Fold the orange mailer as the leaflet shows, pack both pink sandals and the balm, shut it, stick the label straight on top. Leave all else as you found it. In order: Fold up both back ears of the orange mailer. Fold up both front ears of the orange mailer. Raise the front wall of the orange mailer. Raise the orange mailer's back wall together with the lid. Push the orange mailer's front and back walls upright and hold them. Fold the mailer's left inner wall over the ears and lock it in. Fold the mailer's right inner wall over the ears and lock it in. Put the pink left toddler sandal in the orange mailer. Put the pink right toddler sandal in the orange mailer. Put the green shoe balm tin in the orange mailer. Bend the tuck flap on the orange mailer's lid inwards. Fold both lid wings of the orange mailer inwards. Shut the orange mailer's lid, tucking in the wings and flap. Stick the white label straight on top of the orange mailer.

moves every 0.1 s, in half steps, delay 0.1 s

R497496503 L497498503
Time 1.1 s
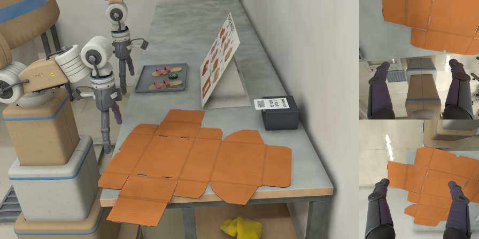C530 R443634475500600500507500600126t500426646i500574647e378594485 L444629553500600500493500400126t500575646i500426647e435539600

B503498497
B510491489
B519483478
B528475469
B533470464
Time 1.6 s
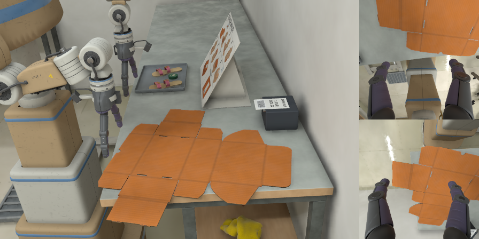C530 R444633467500600500512500599126t500426646i500574647e380594481 L449629545500600500488500401126t500575646i500426647e440539594

B534470463
B532471464
B528475468
B520482477
B510491488
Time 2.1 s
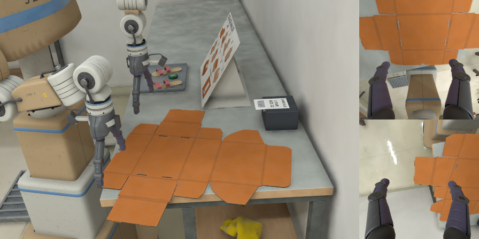C530 R447634439500600501524500597126t500426646i500574647e384594462 L462629515500600500476500403126t500575646i500426647e459539566

hold
hold
hold
hold
R503500494
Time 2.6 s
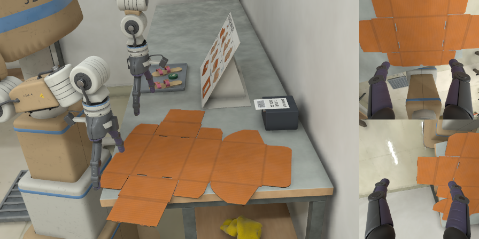C530 R446634438500600500525500597126t500426646i500574647e385594459 L462629514500600500475500403126t500575646i500426647e462539562

hold
hold
hold
hold
hold
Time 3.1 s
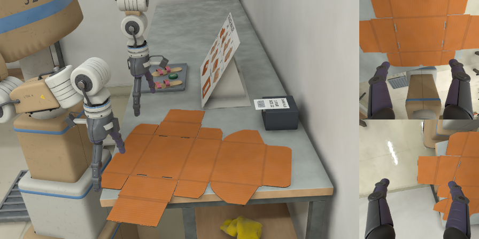C530 R447634437500600500525500597126t500426646i500574647e385594459 L463629513500600500475500403126t500575646i500426647e461539562

hold
hold
R499496501
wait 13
Rt500508500i500492500 L503494514499484501500t500492500i500508500e509492511
Rt500512500i500488500 L509490528497466503500t500488500i500512500e519488526
Rt500511500i500489500 L515488542496450504500t500489500i500511500e528484546
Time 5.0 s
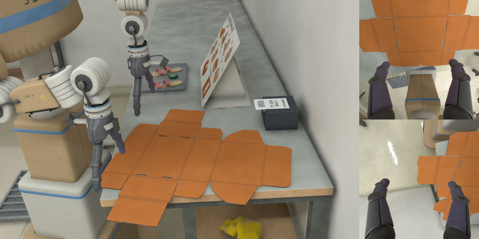C530 R447634437500600500525500597126t500427646i500572647e385594459 L463629514500600500479500402126t500573646i500428647e462538563

Rt500509499i500490499 L518486550496438507500t500491500i500511500e530490559
Rt500506500i500489500 L518484556496432507500t500493500i500511500e529494566
Rt500505500i500489500 L521482556496428507500t500495500i500511500e526492569
Rt500506500i500488500 L520484555496432507500t500495500i500511500e522492567
Rt500507500i500489497 L520484555496432507500t500494500i500511498e517498569
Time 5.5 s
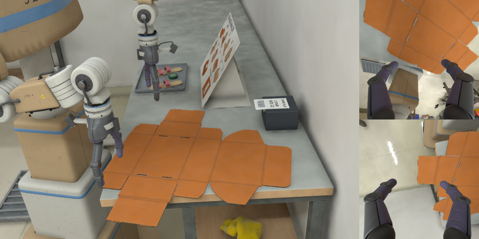C530 R447634437500600500525500597094t500443646i500553647e385594459 L468626527496600495535497406094t500557646i500447647e470535579

Rt500508500i500489493 L520484555496432507500t500493499i500511493e512506569
Rt500508500i500487487 L520484555496432507500t500492500i500512488e508500571
Rt500508498i500488487 L520484557496430507500t500492498i500512486e506488569
Rt500508494i500496493 L520484555497430509500t500492495i500504493
Rt500508491i500497495 L520484555499430510500t500492492i500503495
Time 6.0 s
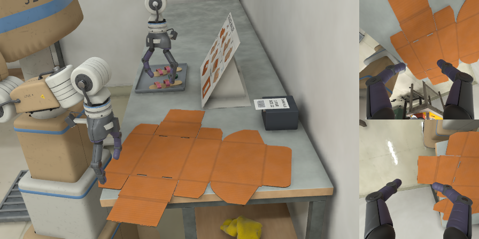C530 R447634437500600500525500597062t500454646i500533635e385594459 L474622541495599488584497446064t500546646i500466636e473534599

Rt500509489i500499498 L518484553497432511500t500491490i500502498
Rt500511492i500498499 L518484553498432514500t500489491i500502499
Rt500511498i500487495 L520484555499430516500t500487497i500513495
Rt500499500i500500499 L521484553500432517500t500501500i500501500
Rt500498496i500502500 L520484552499432518500t500502496i500498500e487488548
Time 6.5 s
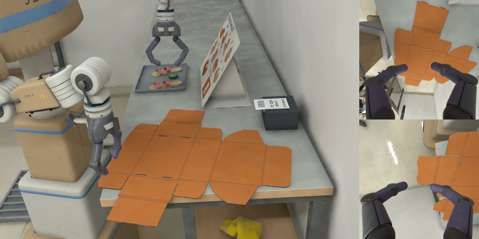C530 R447634437500600500525500597041t500470634i500528630e385594459 L480618555494598482599508508042t500530634i500471631e471534616

Rt500499496i500505502 L520484552498434517500t500502495e488484544
Rt500500497i500503501 L520484552499434516500t500499497e486490544
Rt500501499 L520484552499434516500t500499499e483494544
L520484552499434518500
L520484552499434518500
